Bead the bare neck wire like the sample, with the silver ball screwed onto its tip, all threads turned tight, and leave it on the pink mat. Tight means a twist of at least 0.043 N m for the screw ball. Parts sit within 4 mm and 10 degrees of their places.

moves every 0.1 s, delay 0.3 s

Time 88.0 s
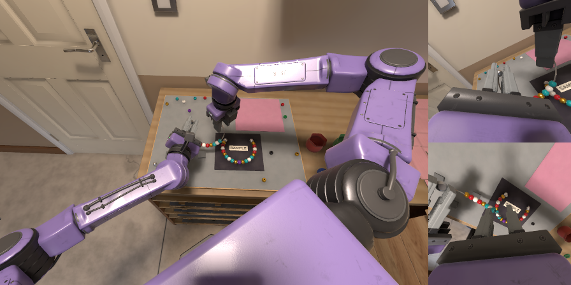C558 R504639354499600509577495563030e585568333 L478634356518514597581554477014e403610252 E468558

R495510556507498507500
R498520563508498508500
R500526565509498509500
R500530565509498510500e495515504
R500532564509498510500e491517504
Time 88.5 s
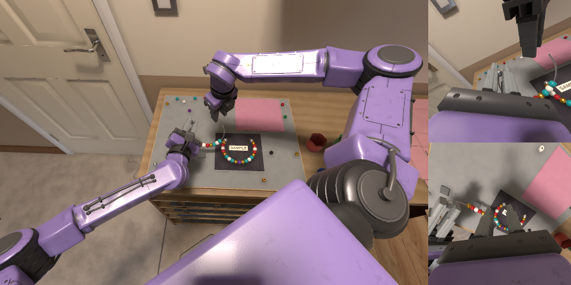C558 R501637367494599514577496564030e582568334 L478634356518514597581554477014e403610253 E468558

R500533563509498510500e489519505
R500534563509498510500
R501536562510498510500
R501537561510498509500
R501536557509498509500
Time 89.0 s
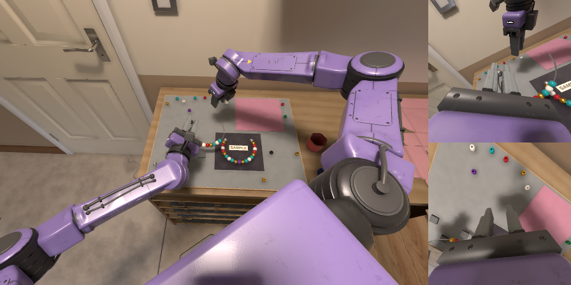C558 R500650394480595525575499566030e578575337 L478633356518514597581554477014e403610252 E468558

R501529548508499508500
R501522537506499506500
R501513522505500504500
hold
R500502503
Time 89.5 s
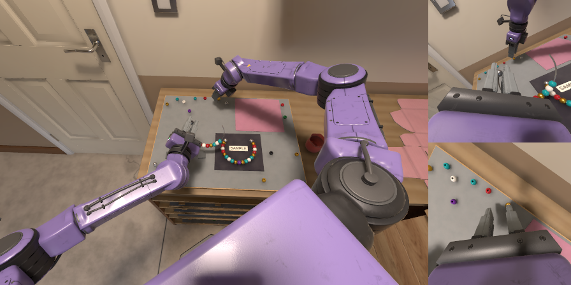C558 R500664417468588534573500568030e568584339 L478634356518514597581554477014e403611252 E468558

hold
hold
hold
R500506500
R500512500
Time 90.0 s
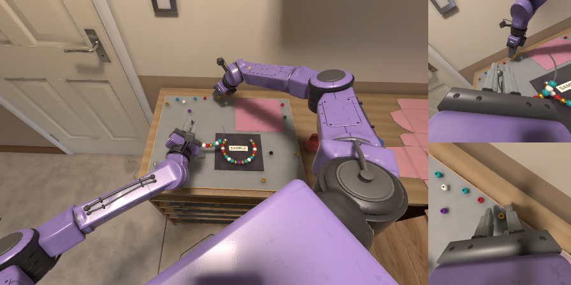C558 R500667421466586537573500568030e567586340 L478634356518514597581554477014e403611252 E468558

R500516500
R500515500
R500510500
hold
R500501499
hold
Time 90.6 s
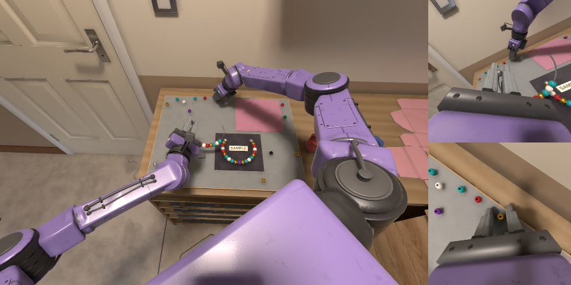C558 R500672421466586537573500568030e564588340 L478634356518514597581554477014e403611252 E468558

R500500499500500500470
hold
R500500500
hold
R500498500
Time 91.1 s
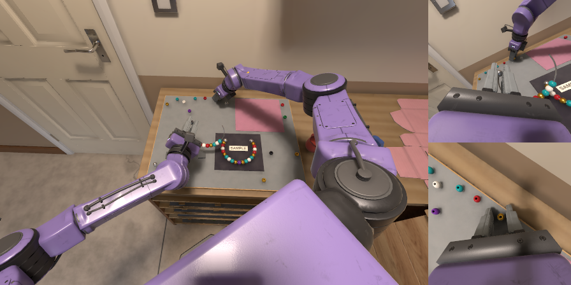C558 R500672421466586537573500568014e564588340 L478634356518514597581554477014e403611252 E468558

R500490500
R500480498499500499500
R500468486498500497500
R499460471496500495500
R500459456494501492500
R500462446492502490500
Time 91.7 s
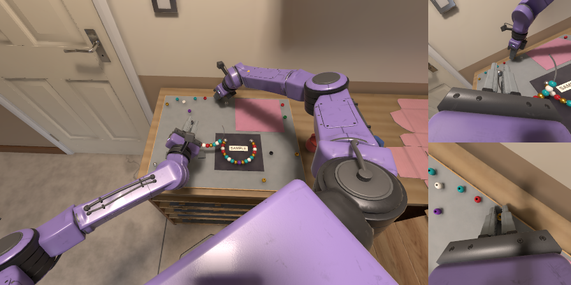C558 R500669421466587537573500568014e567585340 L478634356518514597581554477014e403611252 E468558

R500465440491502488500
R500467437491502487500
R500468436491501487500e514484494
R500469435491501488500
R501470435490502488500
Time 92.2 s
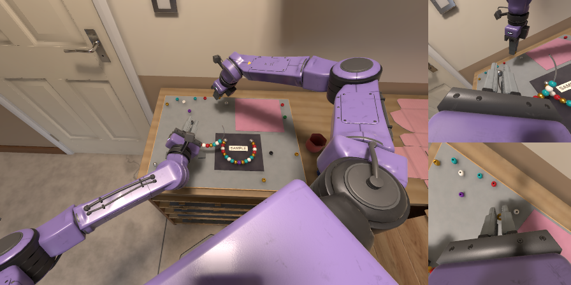C558 R500653402477593530574497567014e577574337 L478634356518514597581554477014e403611252 E468558

R500471434490502488500
R501473434490502487500
R500476436491501488500
R500480446493501490500
R500485459494501492500
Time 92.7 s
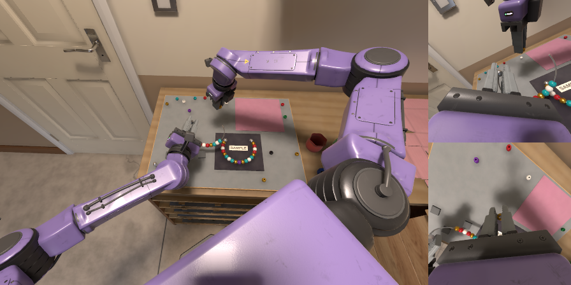C558 R500640376494598518575492566014e580568336 L478634356518514597581554477014e403610252 E468558

R500491475
hold
hold
hold
hold
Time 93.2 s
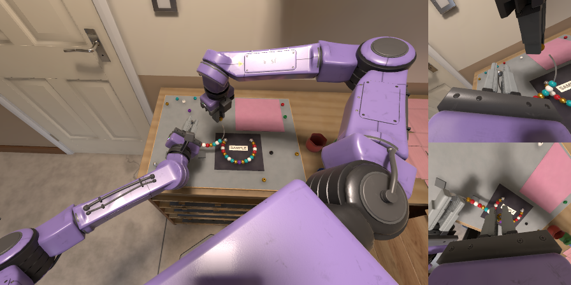C558 R501633357506599510575489565014e579564336 L478634356518514597581554477014e403610253 E468558

R502504496
R504509494
R505513493
R505513494500500501500
R505511496500501503500
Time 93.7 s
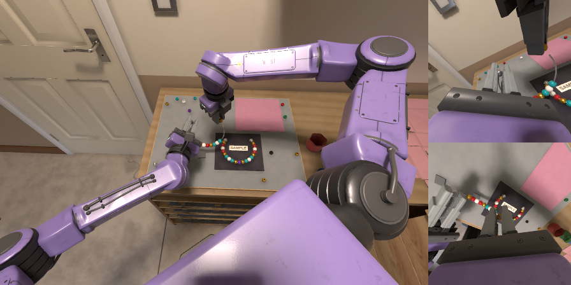C558 R501634356506599509575489566014e579565336 L478634356518514597581554477014e403610252 E468558

R504509497500501505500
R503507498500502506500
R503506497500502505500
R502504498500501504500
hold
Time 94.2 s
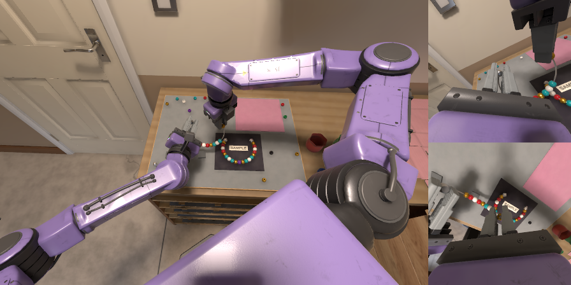C558 R503639354502600509576492565014e583567334 L478634356518514597581554477014e403610252 E468558

hold
hold
R500499500501500500516
hold
hold
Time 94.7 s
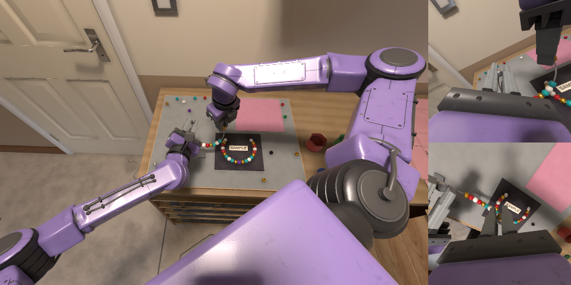C558 R503640354499600509577495564014e585568333 L478634356518514597581554477014e403610252 E468558

R500500499
R499499500
R495491503
R490484508
R480489522502500503500
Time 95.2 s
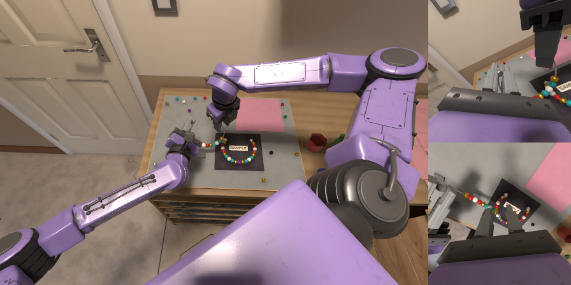C558 R503639354499599510577494564030e585568333 L478634356518514597581554477014e403610252 E468558

R470501537505499506500
R463516548508498509500
R460526553509498510500e470513515
R460533554510498511500e471518514
R461536554510498511500e469522512
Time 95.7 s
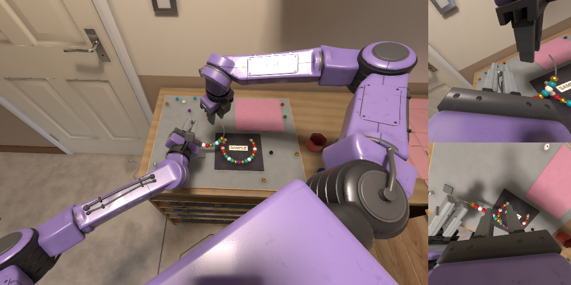C558 R495638364494599514576496564030e578567337 L478633356518514597581554477014e403610253 E468558

R462539553511498512500e469524510
R462540552511498512500e468527508
R463541550511498512500
R465541548511497511500
R471535540509498509500
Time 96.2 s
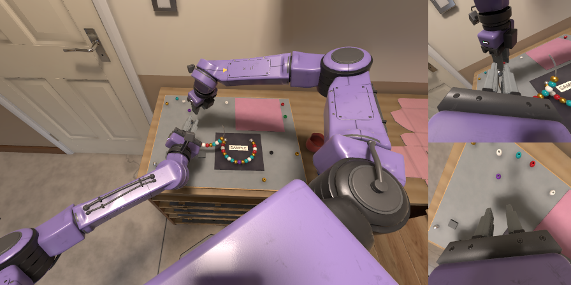C558 R479652386479594526575498566030e565575342 L478633356518514597581554477014e403610252 E468558

R478527531507498507500
R487515518505499505500
hold
hold
hold
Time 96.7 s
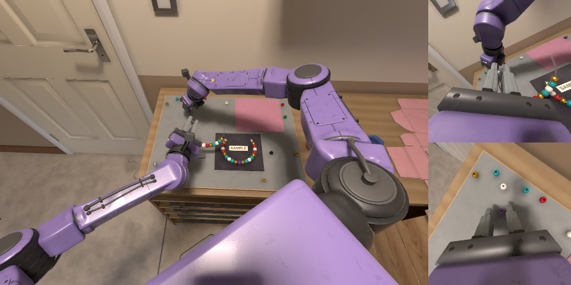C558 R467666401467588535573500568030e552586342 L478634356518514597581554477014e403610252 E468558

R500501500
hold
R500504500
R500509500
R500514500
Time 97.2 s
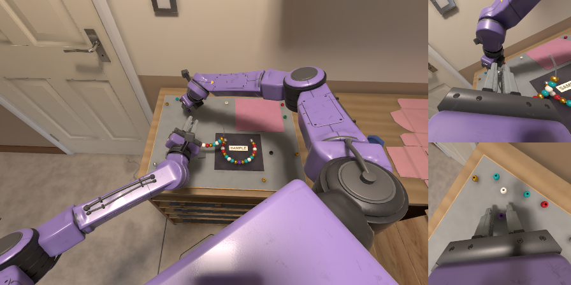C558 R467667402466587537573500568030e552586342 L478634356518514597581554477014e403610252 E468558

R500515500
R500512500
hold
R500503499
hold
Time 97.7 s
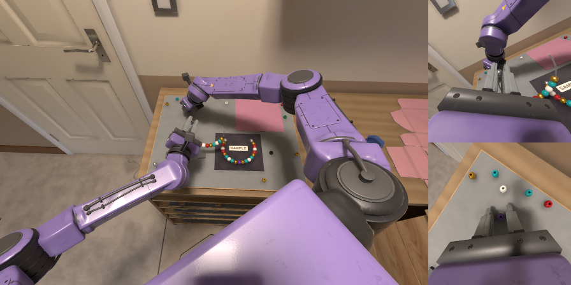C558 R467671402466587537573500568030e551589342 L478634356518514597581554477014e403610252 E468558

R500500500
hold
R500500500500500500470
hold
hold
hold
